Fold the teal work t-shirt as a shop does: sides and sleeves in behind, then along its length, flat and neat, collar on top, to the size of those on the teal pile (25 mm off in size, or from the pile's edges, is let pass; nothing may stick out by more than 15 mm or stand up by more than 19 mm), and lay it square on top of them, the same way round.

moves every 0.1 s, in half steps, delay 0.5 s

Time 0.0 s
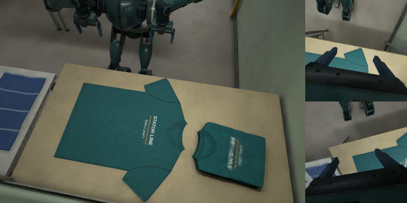C562 R413710470500600500598500481110e357689508 L511719466500600501598500480110e562680519

hold
B501502500
B502506500
B504511500
B507517500
B509523500
B511527499
B512531499
B513533500
B513535500
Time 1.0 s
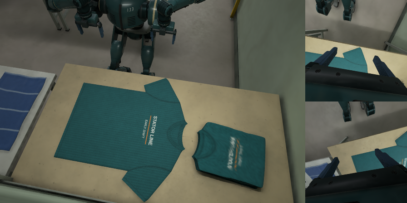C562 R416710468500600500598500481110e359689507 L514719465500600501598500480110e565680518

B513535500
B513535499
B513533499
B513531500
B511528500
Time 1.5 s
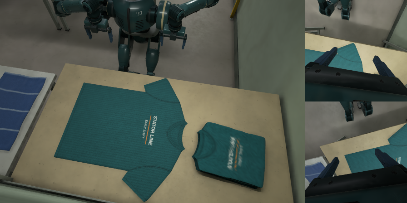C562 R430710459500600500598500481110e373689498 L529719455500600501598500480110e578680509

B509524500
B507519500
B506514500
B503508500
hold
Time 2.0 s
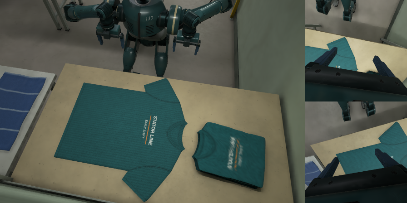C562 R447710448500600500598500481110e390689488 L545719444500600501598500480110e595680498

hold
hold
hold
hold
hold
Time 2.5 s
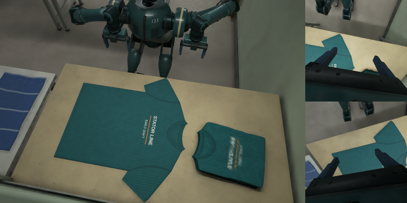C562 R454710443500600500598500481110e398689482 L552719440500600501598500480110e603680492

R500498500 L500498500
R500490500e500490500 L500490500e500490500
R500476500e500476500 L500476500e500476500
R500462500e500464500 L500462500e500464500
R500452500e504456501 L500452500e498456500
R500450500e504454501 L500450500e498454502
R500456500e502458500 L500456500e500458500
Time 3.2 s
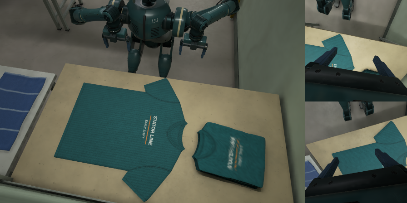C562 R454710444500600500598500481110e398689482 L552719440500600501598500480110e603680493

R500460500e500460500 L500460500e500460500
R500462500e500460500 L500462500e500460500
R500460500e500460500 L500460500e500460500
R500462500e500460500 L500462500e502460500
R502460500e500460500 L500462500e502460500
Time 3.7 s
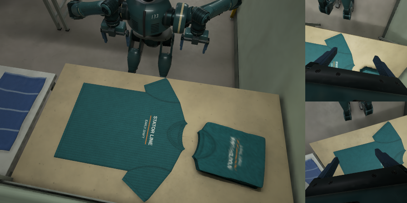C562 R454699444500600500598500481110e399680483 L552708440500600501598500480110e603671493

R500460500e500460500 L500460500e500460500
R500462500e498462500 L500462500e500462500
R500472500e494466499 L500472500e504464499
R500488500e494480499 L500488500
hold
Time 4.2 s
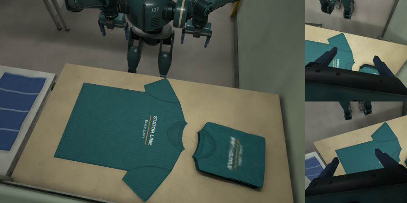C562 R454688444500600500598500481110e399668483 L552697440500600501598500480110e603659493

hold
hold
hold
hold
L502498500
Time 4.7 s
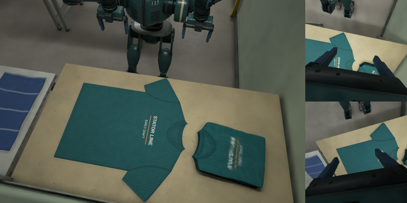C562 R454680444500600500598500481110e398659482 L552689440500600501598500480110e604650493

L506498499500498500500
L512500498498494502500
L521500497496490501500
L527498496496486501500e511506520
L533500497496484501500e512506524
L539500496494482501500e516512525
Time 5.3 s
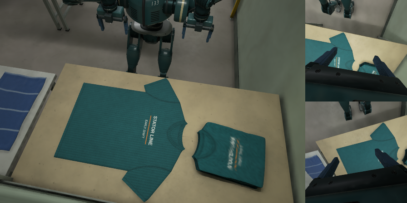C562 R454680444500600500598500481110e398659482 L552689440500600501598500480110e604650493

L545502495493480503500e520518525
L549504495493476505500e524522528
L553508498493474505500e526526530
L555512498493474505500e526532530
L555516496493472507500e526536528
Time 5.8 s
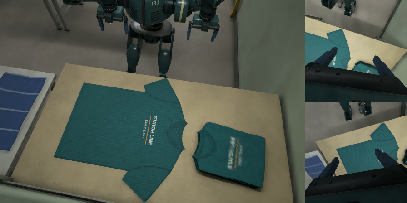C562 R454680444500600500598500481110e398660482 L559689439498600497600501492110e607652496

L555522496495472507500e526540526
L551526498495472507500e525546522
L547532495495472509500e524550518
L542536492497474510500
L534540491498476510500
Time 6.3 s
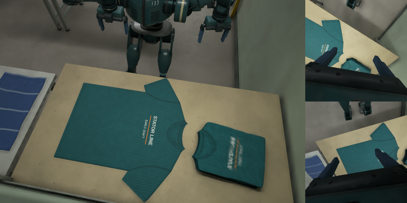C562 R454680444500600500598500481110e398660482 L573691438495599489599507515110e613659504

L526542488498478510500e516556498
L517544482497480510500e514560488
L508544477499482508500e511554483
L498542473499484506500e506548475
L488540470499488506500e505550470
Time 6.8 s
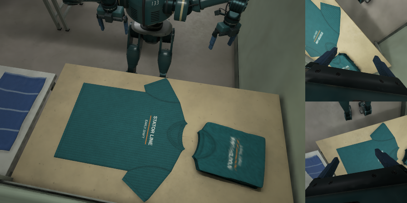C562 R454680444500600500598500481110e398659482 L587699436489598483590517540110e620673509

L481536467497490504500e501546464
L473530466498492502500e498534461
L467524463496492499500e493528456
L463518462496494497500e491524454
Re500498500 L461512462495496495500e487514453
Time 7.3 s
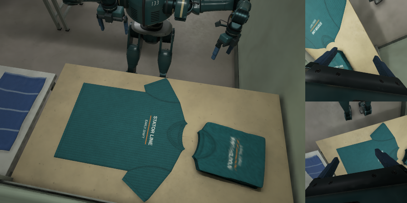C562 R454680444500600500598500481110e398660482 L589711431484596479580525554110e623687506

L461506464493496493500e485506455
Re500500502 L459498461491496491500e485496453
L461496464492498489500e480490457
L467488467490498488500e481484463
L470486471490498488500e483480467
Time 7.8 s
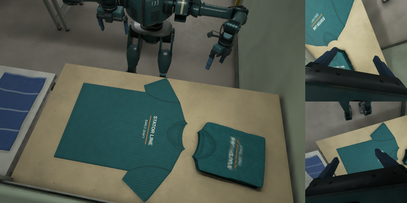C562 R454680444500600500598500481110e398659482 L581718421485596476576527559110e622697495

L472482473488496488500e484478471
L475480476488496488500e484478473
L479480479490496488500e485476478
L483480481490498488500e487476482
L486480484489498490500e488476486
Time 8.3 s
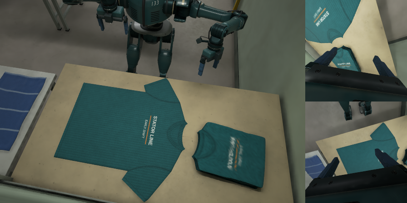C562 R454680444500600500598500481110e398659483 L571717411495595468577524559110e618696483

L490482486491496491500e490478488
L492482489491496493500e489478490
L493484491493498493500
L495488493495498495500
L499492496497498495500
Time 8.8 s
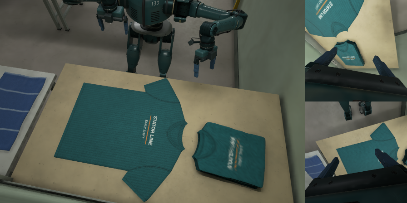C562 R454680444500600500598500481110e398659483 L565712405507591458578522559110e613689476

hold
hold
L500500500
hold
hold
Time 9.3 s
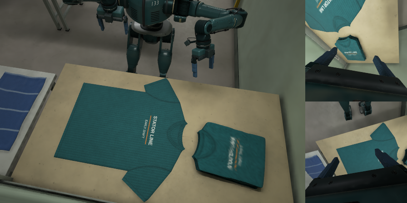C562 R454680444500600500598500481110e398659483 L563708403514587453577520560110e611685473

R492510497500504500460e493498507 L496508497500498502460
R485522492500510500460e486492514 L495516495502496502460
R476534486500518500460e479490521 L491524491506494503460
R467546481500524500460e476490527 L488532488507490505460
R457556477500528500461e472498524 L486540488507488507463e488498484
R453562475500532500500e469514516 L486544486507486507500
R451566474500532500500e469526507 L486544486509486507500
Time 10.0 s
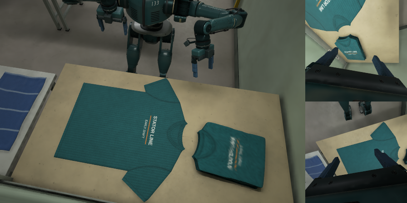C562 R453682443500600500598500479102e398659483 L563709402514587453576521561100e610684473

R451568474500532500500 L484546485509486507500
R451566474500532500500 L484546485509486507500
R451566474500534500500 L484546485509486505500
R451566474500534500500 L484546485509486505500
R451566474500532500500 L484546485509486507500
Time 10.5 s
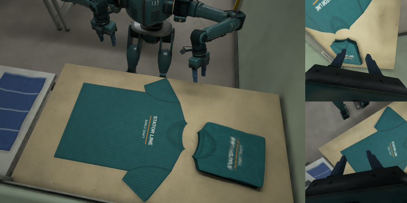C562 R442696437500600500589500455057e391659489 L559719399514591460568520570055e607684469

R451566474500532500500 L484546485509486507500
R454564473498534502500 L484544485507486507500
R452566472498534502500 L484544485507486507500
R451566474500532500500 L484546485509486507500
R451566474500532500500 L482546485509486507500
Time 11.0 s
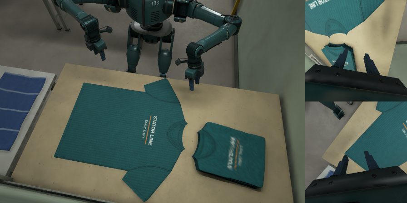C562 R429714430500600500571500429049e383668489 L555731395514595471557517581050e602686462

R451566474500534500500 L482544485509486507500
R451566474500534500500 L484544485509486507500
R451566474500532500500 L484546485509486507500
R451566474500532502500 L484546485509484507500e473512480
R451566474500532502500 L482544485507486505500
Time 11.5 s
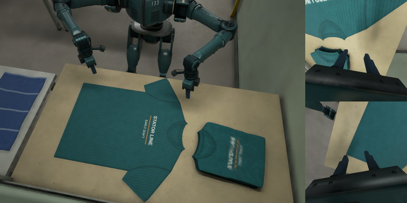C562 R416732423500600500545500411049e379676489 L551744391510598481544513589050e597690457

R451566474498532500500 L482544485507486505500
R451566474498534500500 L484544485509486507500
R457558477500530500500 L486538488507488507500
R465550480500524502500 L488534488505490505500
R472536486498518502500 L489526490505492505500
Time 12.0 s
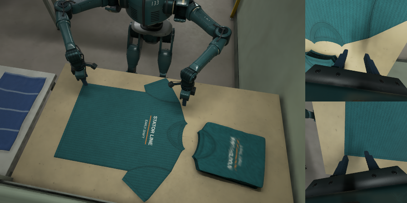C562 R402750416500600501515501401049e379685487 L546756387506599491530507595050e590694451

R481526491500514500500 L493518495504494503500
R491512495500508500500 L496508497
L500502500500498500500
L500500500
R500500500
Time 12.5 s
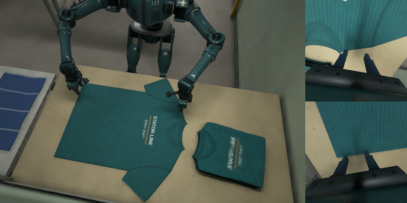C562 R391766409500600500488500401049e381694483 L542767383501600498519501598050e582700446

hold
R498504500 L500504500
R498510500 L500510500
R496516499 L498518500
R496522499 L498522498
R496528499 L498526498
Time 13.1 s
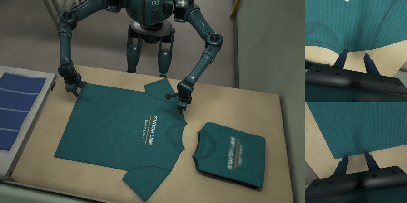C562 R389769408500600500483500401049e382697482 L541769383500600500516500599050e580701445

R496530497 L498530500
R496530497 L498532500
R498530500 L500530498
R498528500 L500528500
R498524500 L500524500
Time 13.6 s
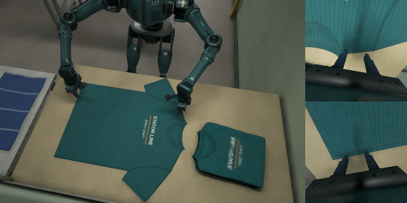C562 R388772408500600500483500401049e383699481 L541772382500600500516500599050e580703445

R500518500 L500518500
R500512500 L500512500
hold
R500506502
hold
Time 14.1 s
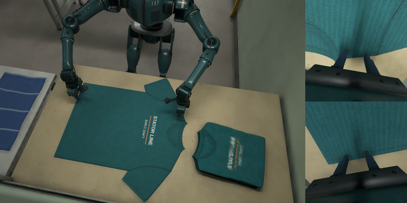C562 R387780408500600500483500401049e384703480 L541780382500600500516500599050e578707445

hold
L500504500
L500508500
L500508500
hold
